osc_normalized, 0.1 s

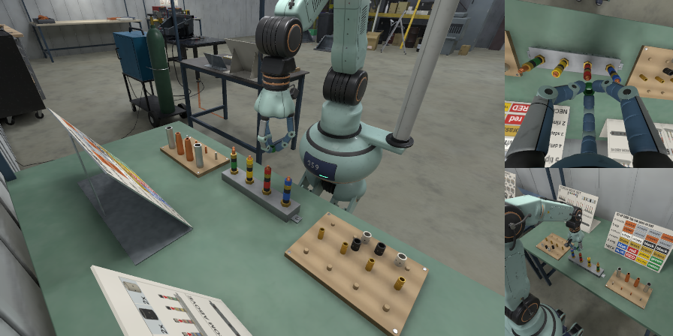R 392 38 181, 1 1 -100, 37 93 1, 13, tips 0 -14 146, 13 7 146, -12 7 146. Base. Camera 833 404 496, -59 -58 -56, -71 70 2

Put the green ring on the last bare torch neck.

[0.009, -0.145, 0.005, 0.000, 0.000, -0.029, 0.99, 0.000, 0.000, 0.000, 0.000, 0.000, 0.000, 0.000, 0.000, 0.000, 0.000, 0.000, 0.000]
